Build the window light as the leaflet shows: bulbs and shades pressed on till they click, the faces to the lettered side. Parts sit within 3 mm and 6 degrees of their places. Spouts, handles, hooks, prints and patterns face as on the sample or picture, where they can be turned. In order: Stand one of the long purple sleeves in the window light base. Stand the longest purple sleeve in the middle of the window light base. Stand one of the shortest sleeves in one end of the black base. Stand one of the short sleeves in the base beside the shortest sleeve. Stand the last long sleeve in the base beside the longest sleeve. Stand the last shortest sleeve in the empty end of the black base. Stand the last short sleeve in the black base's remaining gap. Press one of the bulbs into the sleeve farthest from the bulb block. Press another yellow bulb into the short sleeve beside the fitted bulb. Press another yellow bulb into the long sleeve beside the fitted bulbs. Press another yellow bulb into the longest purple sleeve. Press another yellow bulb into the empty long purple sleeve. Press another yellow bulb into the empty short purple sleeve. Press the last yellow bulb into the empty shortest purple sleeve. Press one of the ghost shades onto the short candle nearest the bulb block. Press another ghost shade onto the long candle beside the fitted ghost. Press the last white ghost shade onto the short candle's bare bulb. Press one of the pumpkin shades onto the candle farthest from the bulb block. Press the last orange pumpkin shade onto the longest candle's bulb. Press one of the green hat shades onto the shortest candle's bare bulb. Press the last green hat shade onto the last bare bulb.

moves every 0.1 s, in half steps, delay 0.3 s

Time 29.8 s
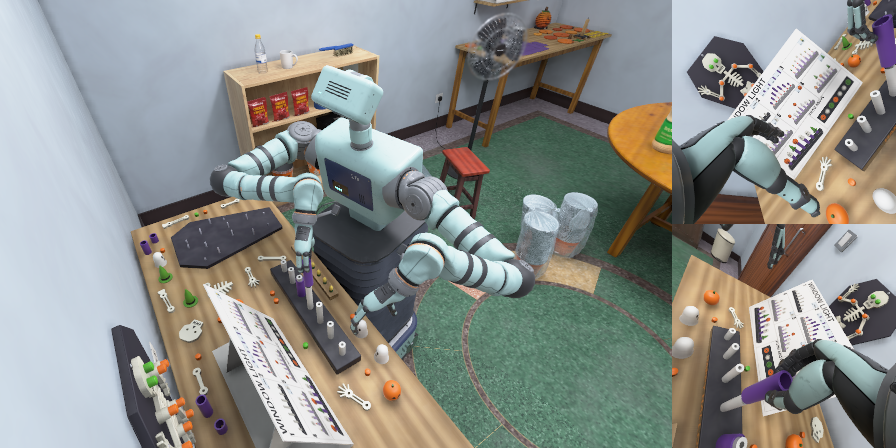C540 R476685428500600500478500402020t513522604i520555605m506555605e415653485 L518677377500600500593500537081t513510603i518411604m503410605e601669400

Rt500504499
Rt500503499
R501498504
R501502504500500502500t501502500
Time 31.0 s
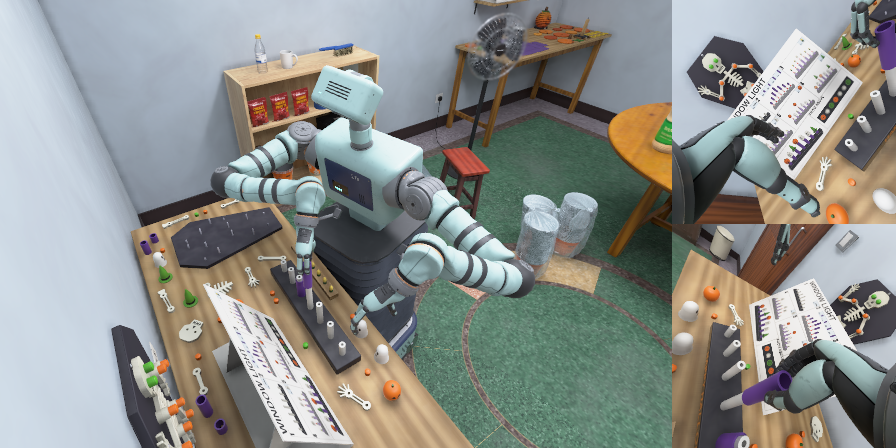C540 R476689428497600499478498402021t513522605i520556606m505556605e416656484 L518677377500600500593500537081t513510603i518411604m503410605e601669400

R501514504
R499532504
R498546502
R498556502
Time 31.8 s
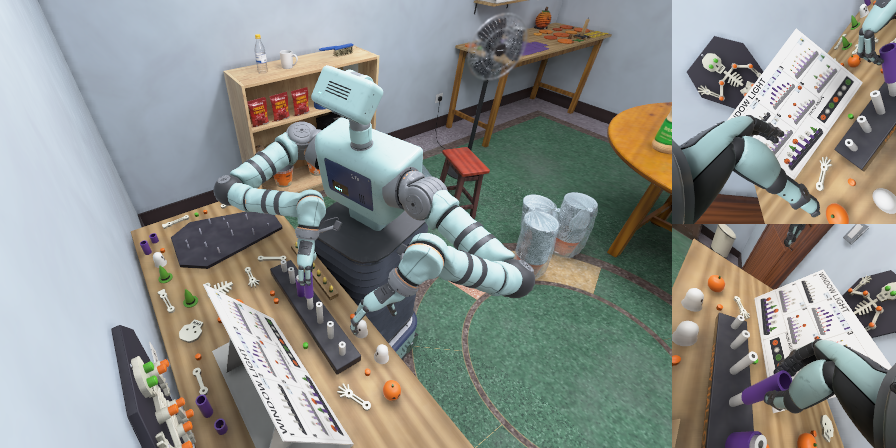C540 R476702428498600499478499402021t513522605i520556606m506556605e416667486 L518677377500600500593500537081t513510603i518411604m503410605e601669400

R501524504
R501512504
R500504502500500502500
Ri500498499
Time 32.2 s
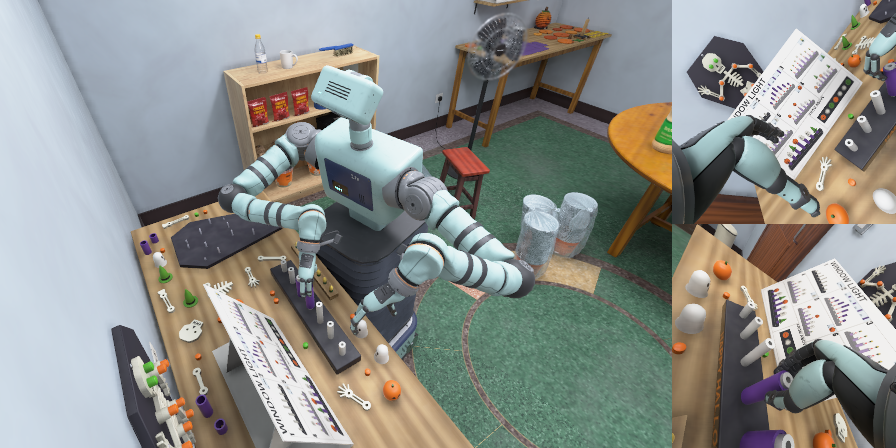C540 R476713428498600499478498402021t513522605i520556606m506556605e417674488 L518677377500600500593500537081t513510603i518411604m503410605e601669400

Rt501503500i500497499m499497499
Rt501505499i500497499m499496499
R499496504m500497499
Rt500501500i500499500m501500500
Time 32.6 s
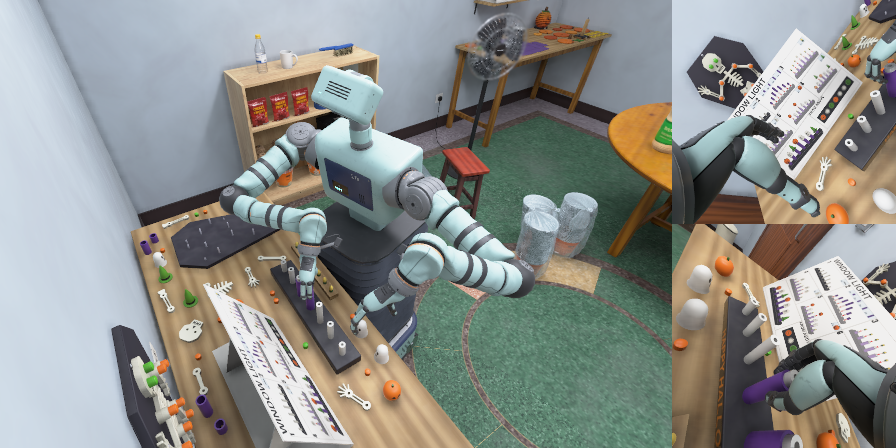C540 R476714428497600499478498402021t513522604i520555605m506556605e417674488 L518677377500600500593500537081t513510603i518411604m503410605e601669400

Rt500499500i500501500m501501500
R501494504t499498500i500502500m500502500
Rt500497500i500502500m500503500
R500494502t500496500i499503500m500503500
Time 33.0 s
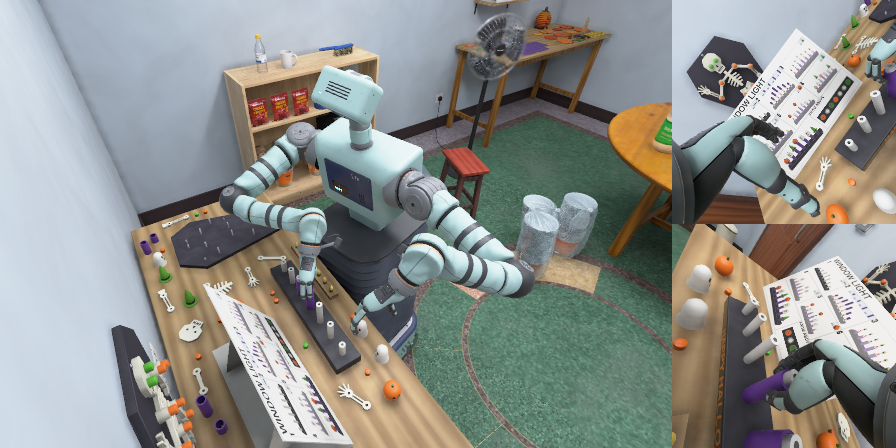C540 R476714428497600499478498402021t513522604i520556606m506556605e417674488 L518677377500600500593500537081t513510603i518411604m503410605e601669400

R500494502t500494500i499507500m500506500
R500494502t500492500i500509500m500508500
R500492502
R498482502501500496500
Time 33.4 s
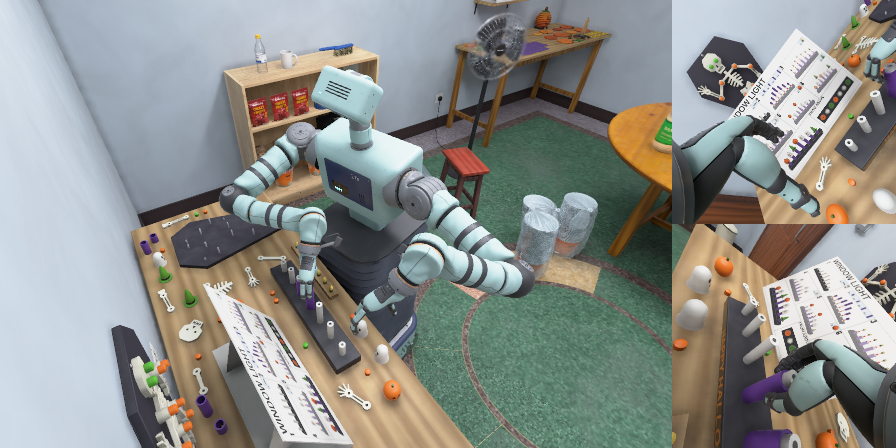C540 R476714428497600499478498402029t513518604i520560606m506560605e417673488 L518677377500600500593500537081t513510603i518411604m503410605e601669400

R497470505501500494500
R491454508501502496500
R478446516e481474509
R449462531500506500500
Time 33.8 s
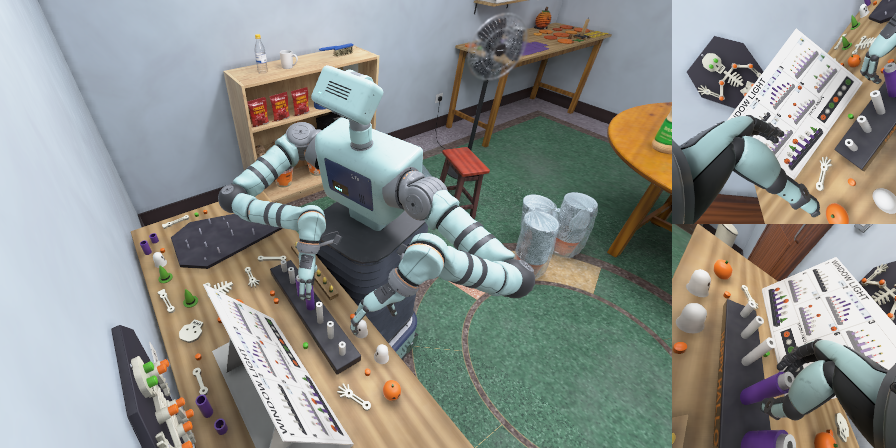C540 R476710428499600500478500402042t513512604i520567606m506567605e416671488 L518677377500600500593500537081t513510603i518411604m503410605e601669400

R423486546500508500500
R410498552500508500500
R406504553500510500500
R408508553500510500500
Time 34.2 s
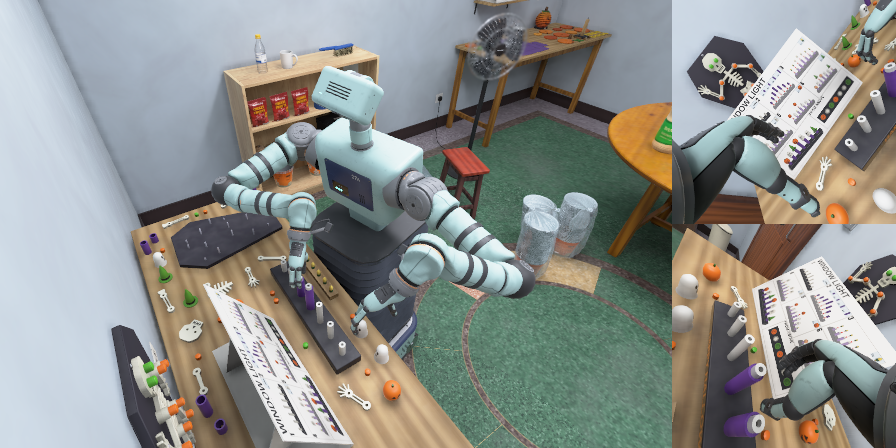C540 R466703434500600500474500403042t513512604i520567606m506567605e408667496 L518677377500600500593500537081t513510603i518411604m503410605e601669400

R410510552502508502500
R410510552502508502500
R407510551500510500500
R408510553500510500500
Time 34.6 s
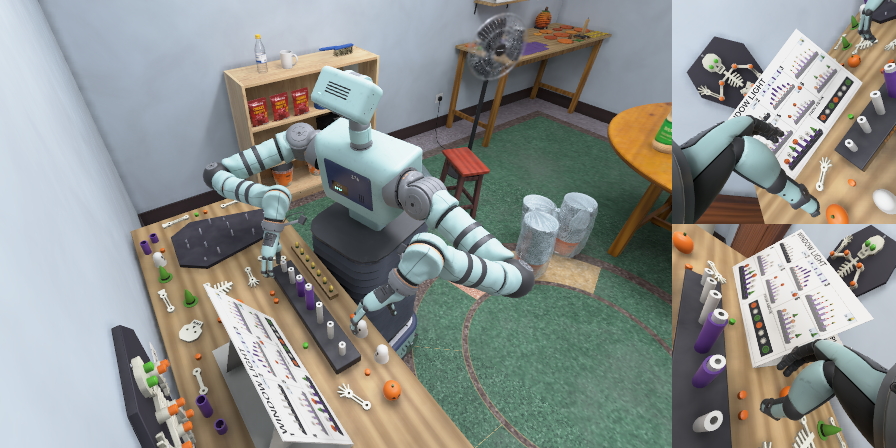C540 R445705445500600500468500405042t513512604i520567606m506567605e397667518 L518677377500600500593500537081t513510603i518411604m503410605e601669400

R408508553500510502500
R410508552500510502500
R409510550500510500500
R409510550500508500500
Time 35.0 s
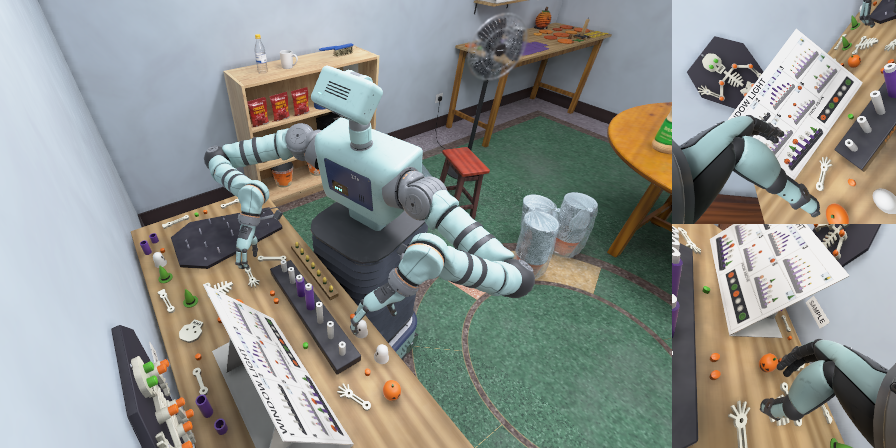C540 R425707457500600500461500408042t513512604i520567606m506567605e394665542 L518677377500600500593500537081t513510603i518411604m503410605e601669400

R410510552500508502500
R410510552500510502500
R410508552500510500500
R410508552500510500500
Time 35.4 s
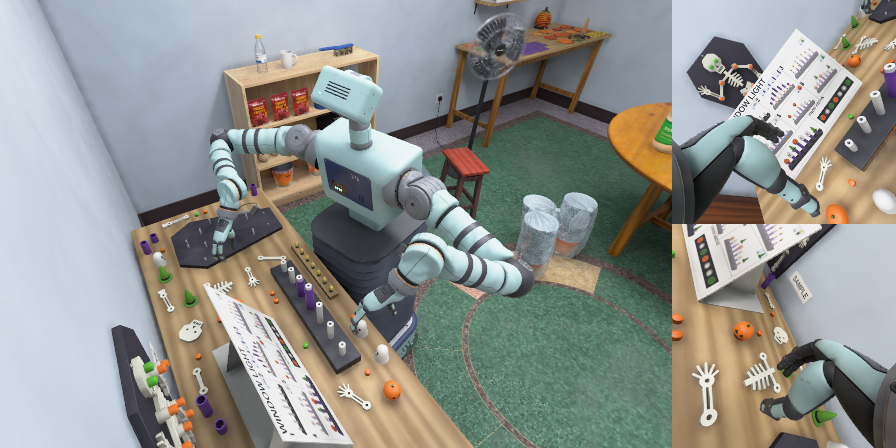C540 R404710468500600500455500410042t513512604i520567606m506567605e396658561 L518677377500600500593500537081t513510603i518411604m503410605e601669400

R409510550500510500500
R409510550500508502500
R410508552500508502500
R412508552500510500500
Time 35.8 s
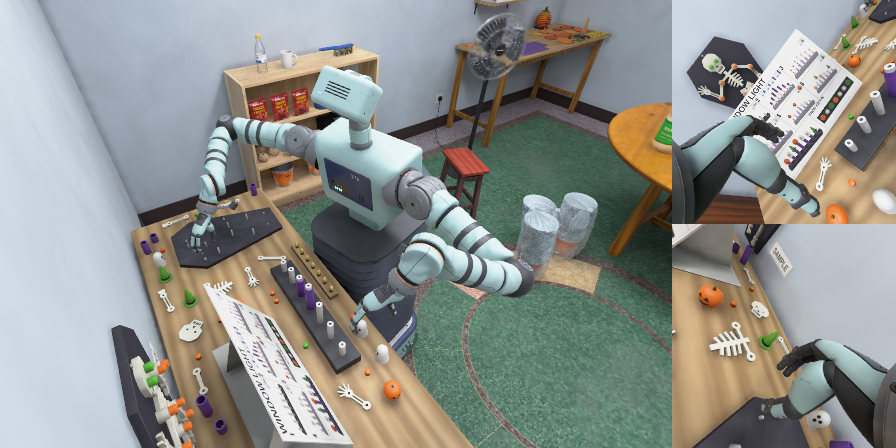C540 R384713479500600500449500414042t513512604i520567606m506567605e400651571 L518677377500600500593500537081t513510603i518411604m503410605e601669400

R412508552500510500500
R410508552500510502500
R409510550500510502500
R411510550500508502500
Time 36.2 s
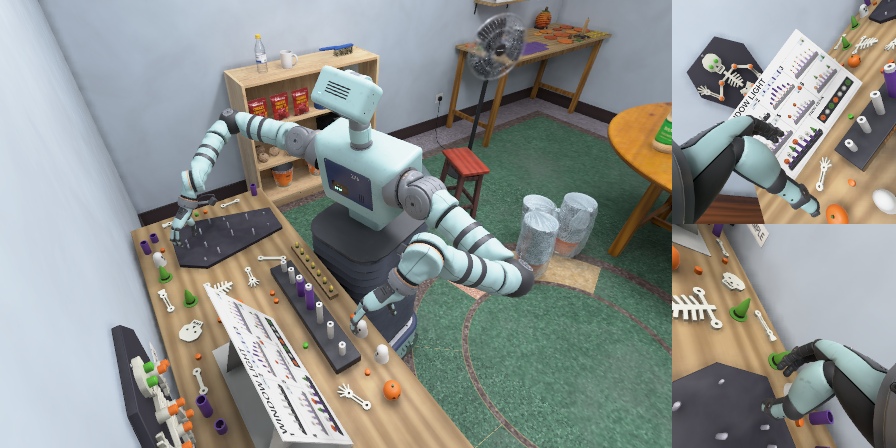C540 R364715490501600500443500418042t513512604i520567606m506567605e402648575 L518677377500600500593500537081t513510603i518411604m503410605e601669400

R411510550500508502500
R411512550500510502500
R413514550500510500500
R424516544500508500500
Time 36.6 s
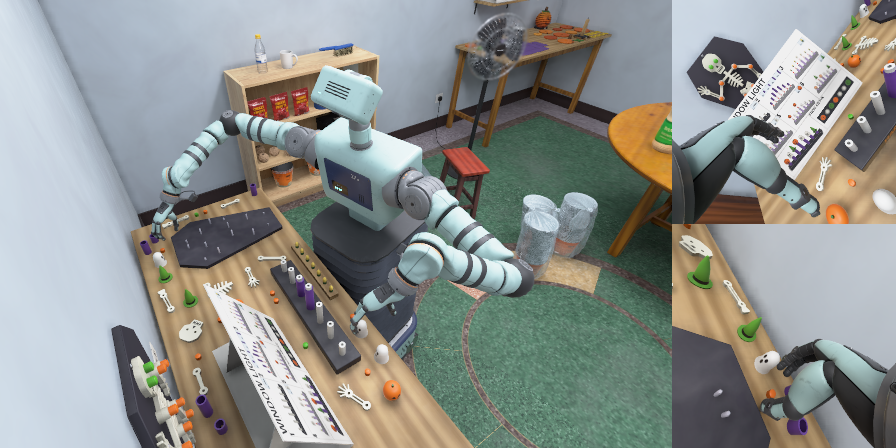C540 R343718501500600500438500422042t513512604i520567606m506567605e401652574 L518677377500600500593500537081t513510603i518411604m503410605e601669400

R437520535502506502500
R461524523502504502500
R485526509
R498516502
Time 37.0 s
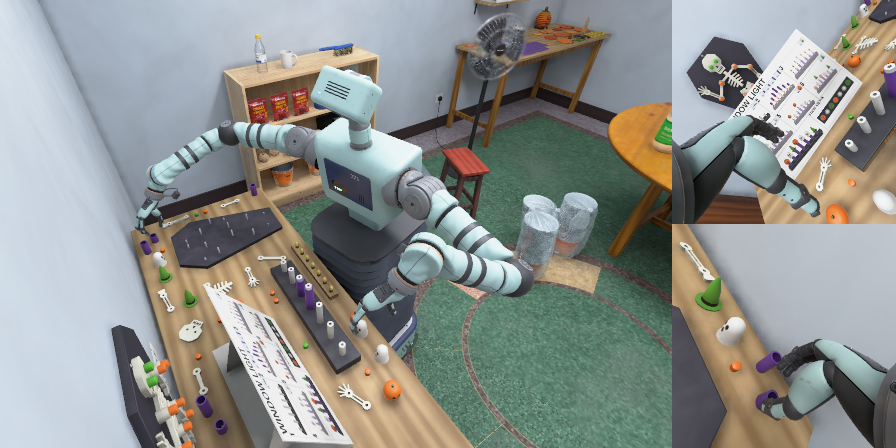C540 R326722511501600500433500426042t513512604i520567606m506567605e399660568 L517677377500600500593500537081t513510603i518411604m503410605e601669400

hold
hold
hold
hold
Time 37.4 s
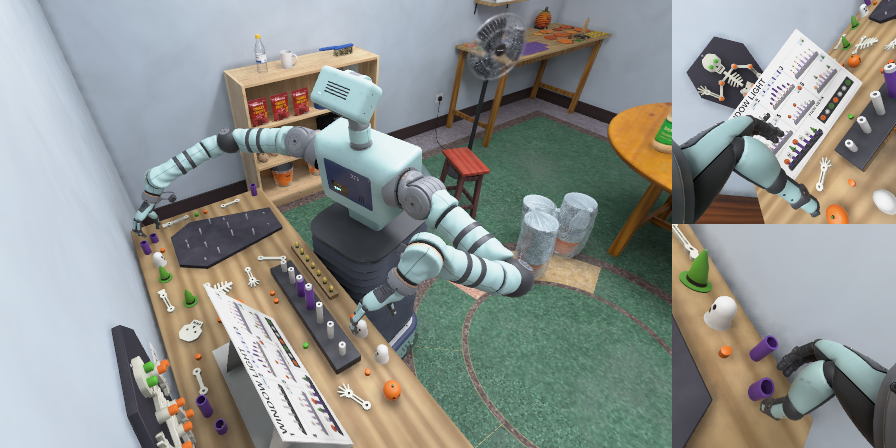C540 R324726512500600500432500426042t513512604i520567606m506567605e399664566 L517677377500600500593500537081t513510603i518411604m503410605e601669400

hold
R504496497
hold
hold
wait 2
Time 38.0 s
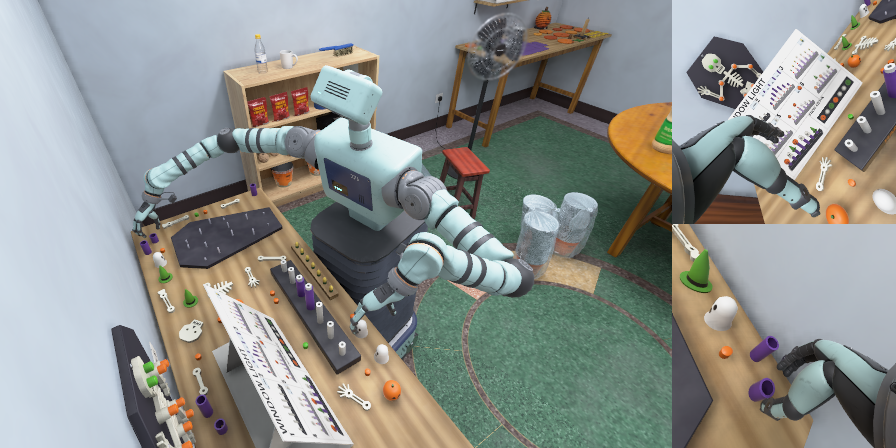C540 R324726511500600500433500426042t513512604i520567606m506567605e399663566 L517677377500600500593500537081t513510603i518411604m503410605e601669400

R502498502
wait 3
R502510502t500506500i500494500m499494500
R500522502i500489500m499489500
R500530500i500494500m500495500
R500532500t500504500i500494500m500494500
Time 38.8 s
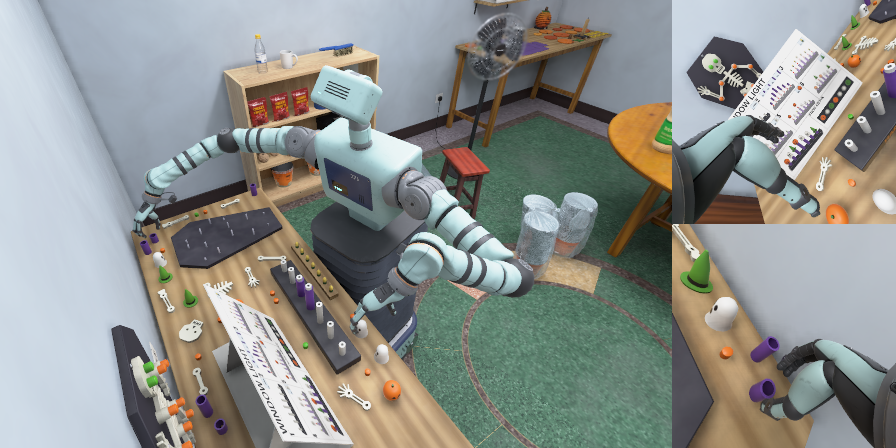C540 R324728512500600500432500426040t513513604i520566606m506566605e399664566 L518677377500600500593500537081t513510603i518411604m503410605e601669400

R502524500t500504500
R502510502
R504502501t500504500
Rt500504499i499497499m500497499
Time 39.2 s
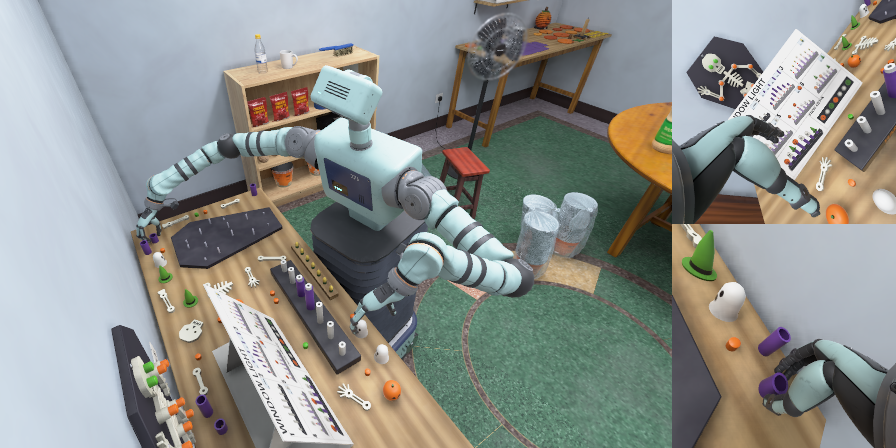C540 R324735512500600500432500426025t513519604i520557606m505557606e399669564 L517677377500600500593500537081t513510603i518411604m503410605e601669400

Rt501511497i499492498m500493497
Rt501517495i499489497m500491496
Rt501515496m500493498
Rt501511497i499492498m500495499
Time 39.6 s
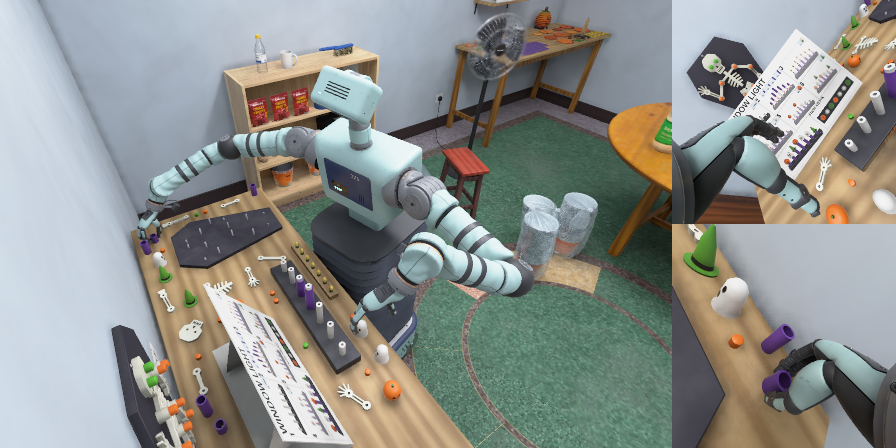C540 R324735512500600500432500426020t513522604i520555605m505554605e399669564 L518677377500600500593500537081t513510603i518411604m503410605e601669400

R502494500t501506499i499495499m500498500
R502480502498500502500t501504499i499496499m500499500
R504462499t501503500
R513446494500498500500t501502500i499497500m500500499
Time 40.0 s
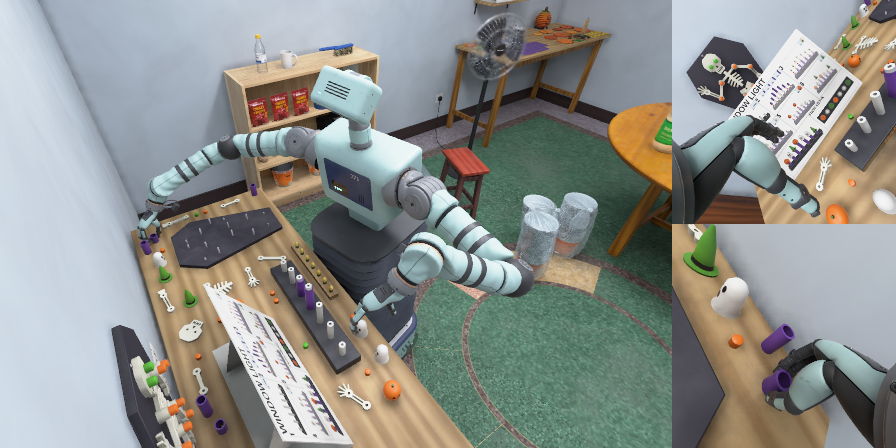C540 R324735512500600500432500426018t513523604i521554605m506553605e399669564 L517677377500600500593500537081t513510603i518411604m503410605e601669400

R526436483500494500500
R543436470500492500500
R559440457500492500500t500502499i499498499m500500501e506448521
R571448451500490500500e505450515
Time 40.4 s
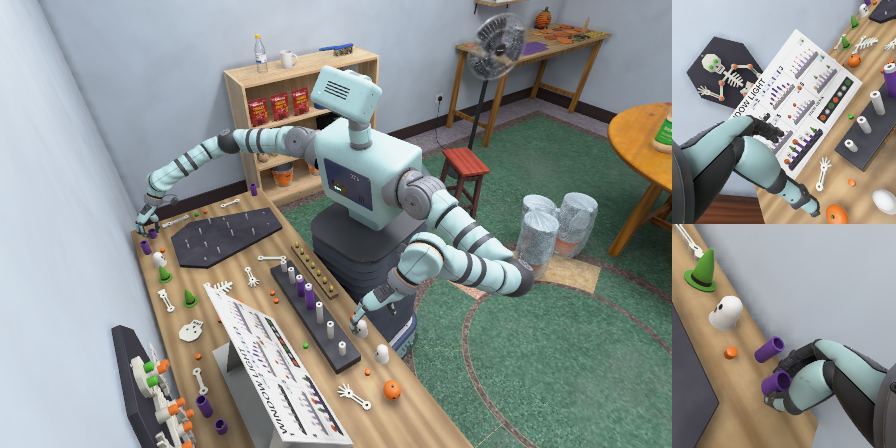C540 R326725510499600500434499425021t513521605i520554606m506554604e399662568 L517677377500600500593500537081t513510603i518411604m503410605e601669400

R576454446500490498500
R575456444500492498500t500502500
R575458444500490498500
R575458444498490498500t501504499m500499499
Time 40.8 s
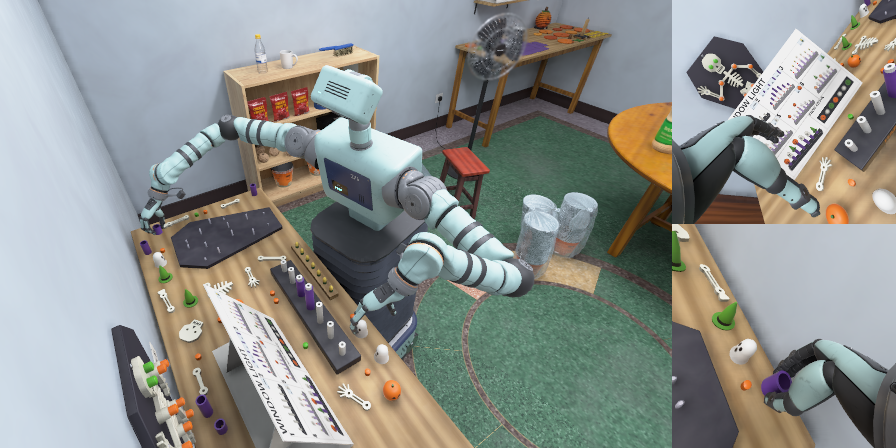C540 R341714499499600500439499421021t513520604i520554606m506554605e401651572 L518677377500600500593500537081t513510603i518411604m503410605e601669400

R577458444498490498500t501503499
R577458444500490500500t500503500
R575458444500490500500t500505500i500497500m500498500
R575458444500492498500t501509498i500495499m500497499
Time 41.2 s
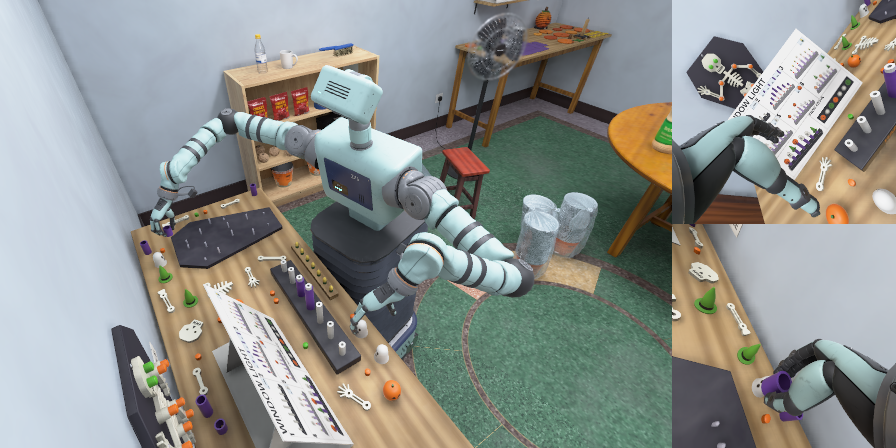C540 R357705487499600500445499417021t513521604i520554606m506554605e401647572 L517677377500600500593500537081t513510603i518411604m503410605e601669400

R576458446500492498500t501509498
R574458446500490500500t501506499i500496499
R574460446500490500500t500504499m500498500
R567468452500492498500t500503499i499497499m500499500
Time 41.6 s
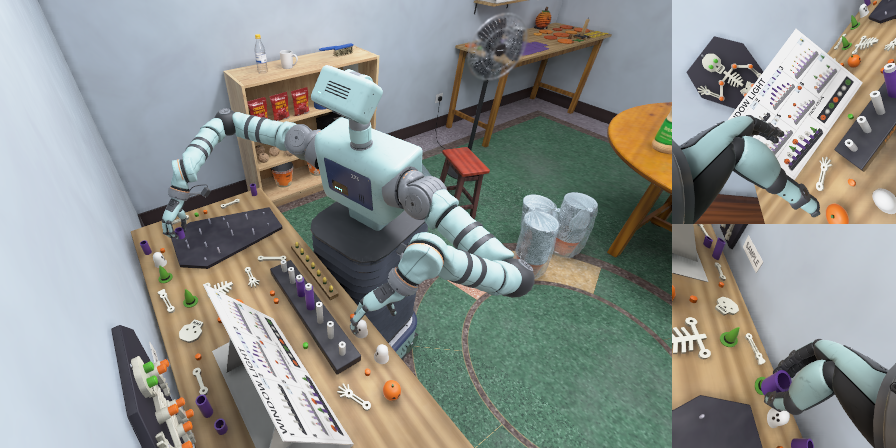C540 R374696474499600500450500413019t513522604i520554606m506553605e399647567 L518677377500600500593500537081t513510603i518411604m503410605e601669400

R556476460498494498500
R542490470498494498500t501503500
R527502483500496500500t501503500i500498500
R515502493500498500500
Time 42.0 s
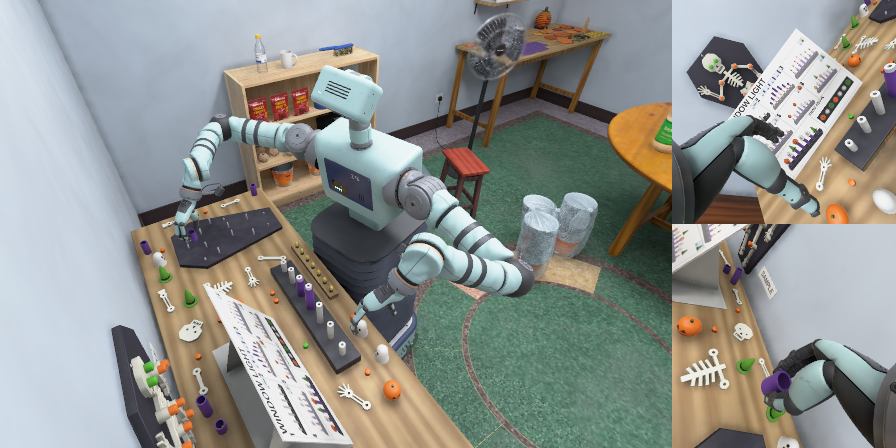C540 R388690463499600500456499410020t513521604i520554606m506553605e396648559 L518677377500600500593500537081t513510603i518411604m503410605e601669400

R506498499t500503500
Rm499500500
R500498502
Rt500502499
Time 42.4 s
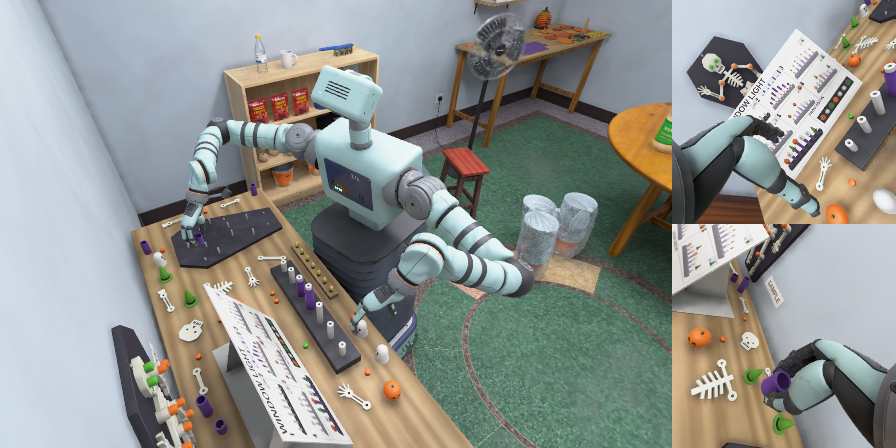C540 R392690460499600500457499410021t513520605i520554606m506553605e395649556 L518677377500600500593500537081t513510603i518411604m503410605e601669400

hold
R501498504
hold
R501498504
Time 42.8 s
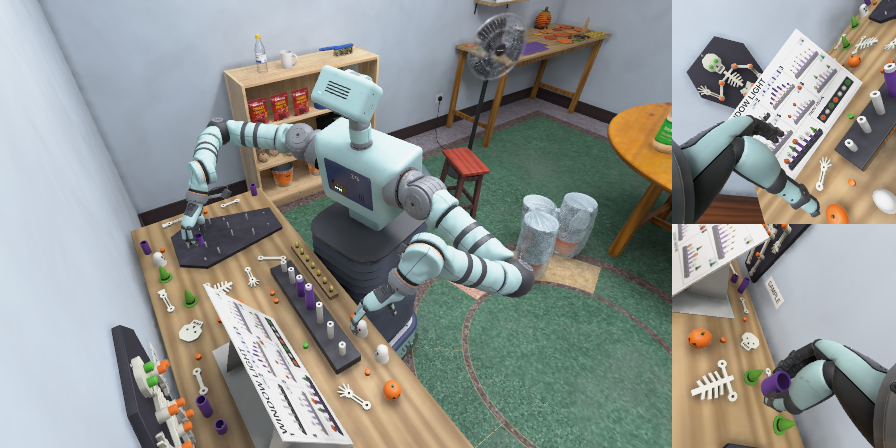C540 R392690460499600500457499410021t513520605i520554606m505553605e395649556 L518677377500600500593500537081t513510603i518411604m503410605e601669400

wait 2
B500500501
B500504510
B499510527
B497516544
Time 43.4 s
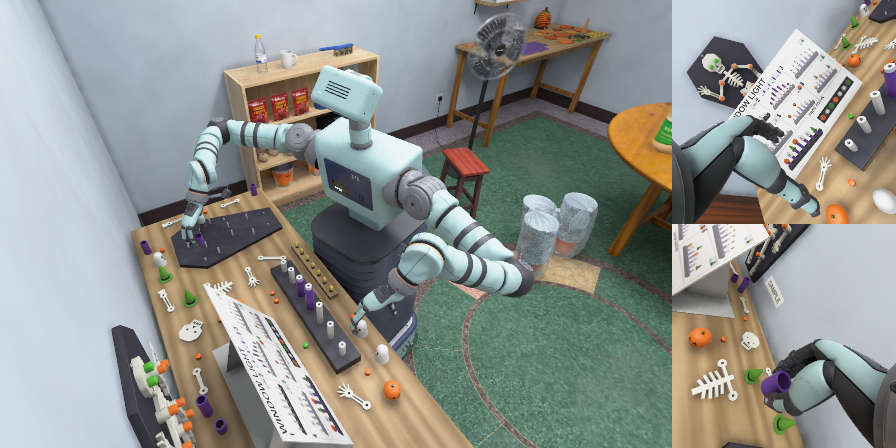C540 R392691461499600500458499409021t513520604i520554606m505553605e395649556 L518677377500600500593500538081t513510603i518411604m503410605e601669400

B497520555
B497521559
B497520556
B497516545
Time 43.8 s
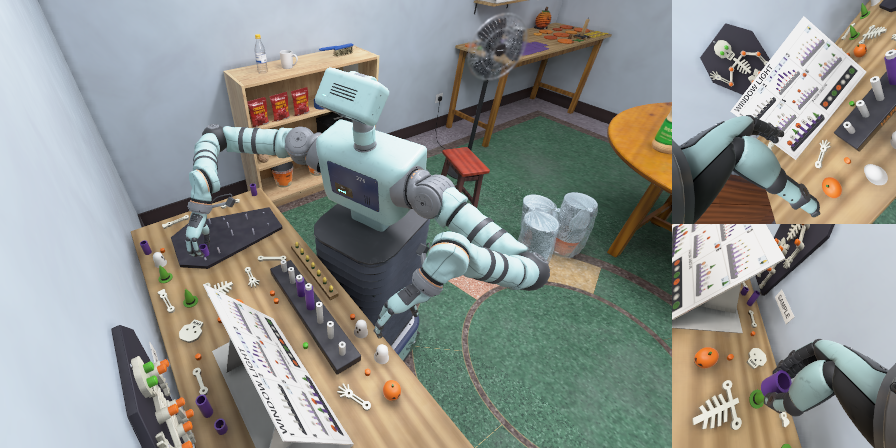C540 R404691442500600499469499405021t513520604i520554606m505553605e396649537 L539677373500600500587500548081t513510603i518411604m503410605e620669407

B498510528
hold
hold
hold
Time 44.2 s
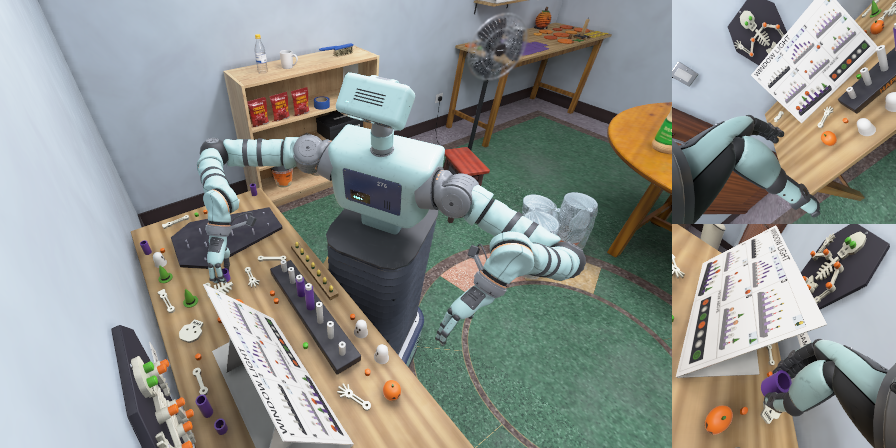C540 R422690421499600500482500402021t513520604i520554606m505553605e400649515 L565677372500600500580500560081t513510603i518411604m503410605e639669416

R500498500
hold
hold
hold
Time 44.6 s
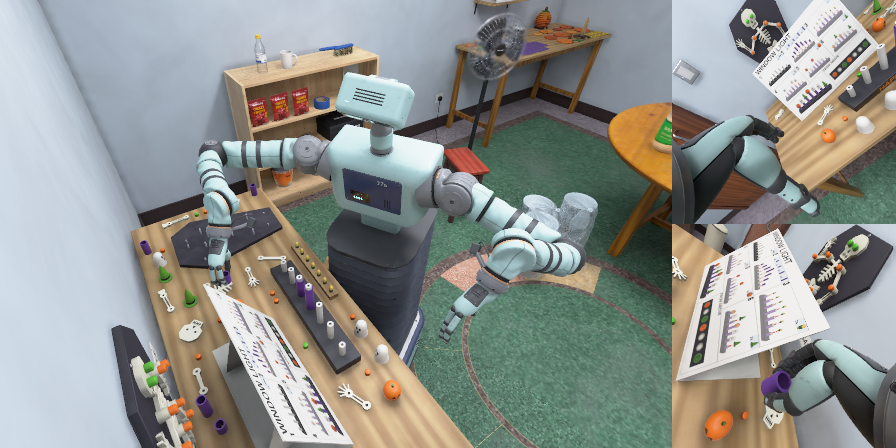C540 R421691422500600500482499402021t513520604i520554606m505553605e400649515 L564677373500600500580500560081t513510603i518411604m503410605e639669417

hold
hold
hold
R506482501
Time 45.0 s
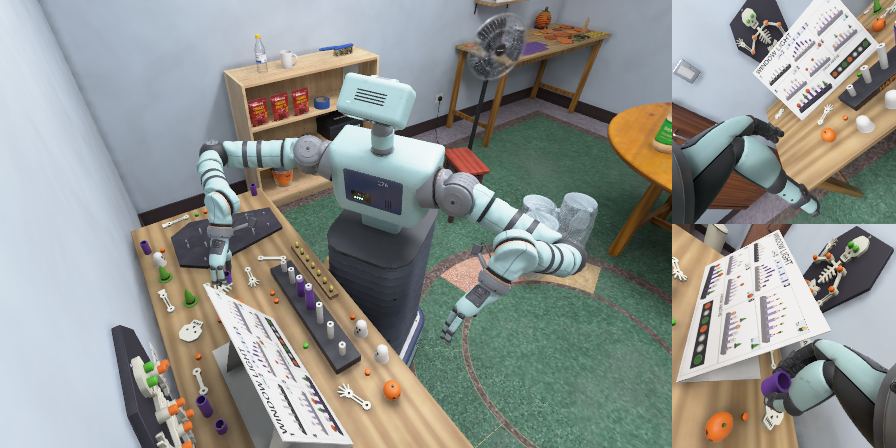C540 R421691422499600500482499402021t513520604i520554606m505553605e400649515 L565677373500600500580500560081t513510603i518411604m503410605e639669417

R514468498
R530466489
R551476481
R570494473
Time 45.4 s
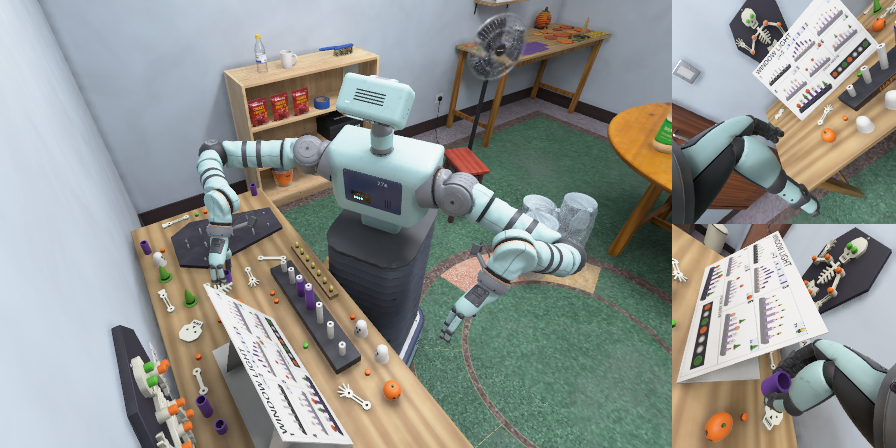C540 R422688421499600499482499402021t513520604i520554606m505553605e400648514 L564677373500600500580500560081t513510603i518411604m503410605e639669417

R584510467500500498500
R589516466
R588520466500500500500
R588522466
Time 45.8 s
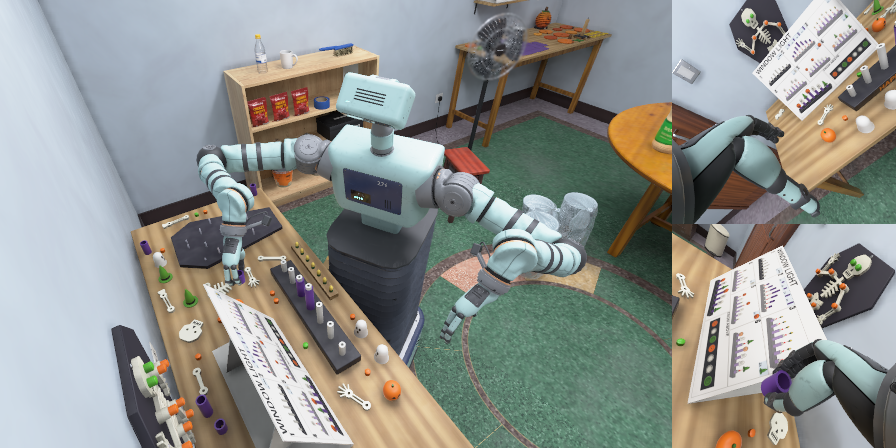C540 R437686415500600500482500402021t513520604i520554606m505553605e402650501 L564677373500600500580500560081t513510603i518411604m503410605e639669417

R589522466
R590522468
R588522468
R588522466
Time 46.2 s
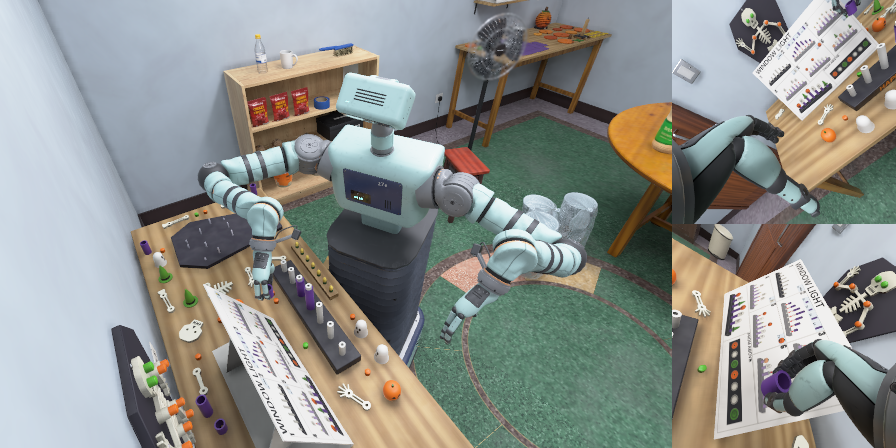C540 R456692407500600500482500402021t513520604i520554606m505553605e408654483 L565677373500600500580500560081t513510603i518411604m503410605e639669417

R588522466
R588520468
R586522469
R582530469
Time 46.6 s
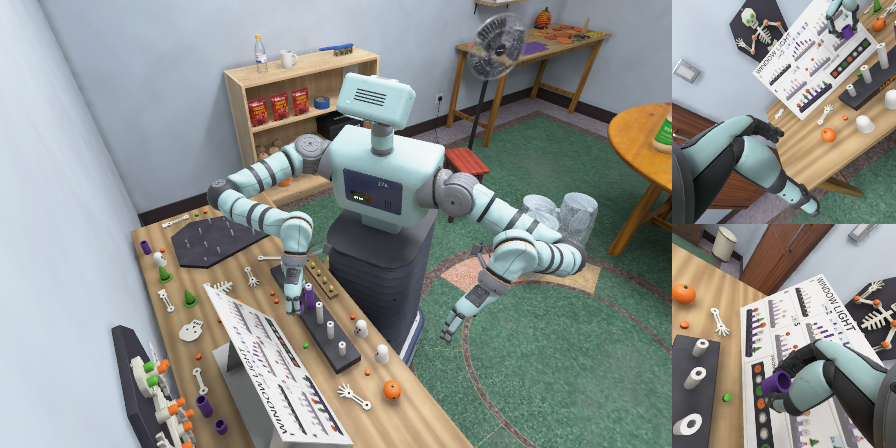C540 R474697400500600500482500402021t513520604i520554606m505553605e416656470 L565677373500600500580500560081t513510603i518411604m503410605e639669417

R574536473
R557544480
R536550488
R517544495
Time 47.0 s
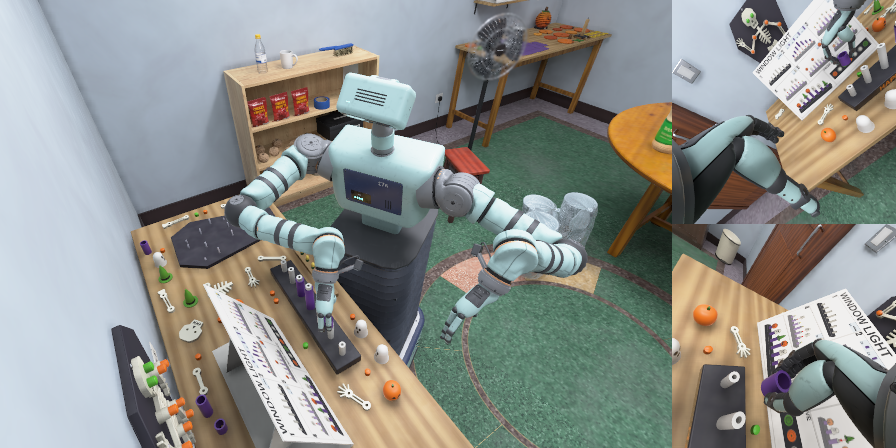C540 R495704391500600501482500402021t513520604i520554606m505553605e435661454 L565677373500600500580500560081t513510603i518411604m503410605e639669417

R504532501
R498514502
hold
R498498502
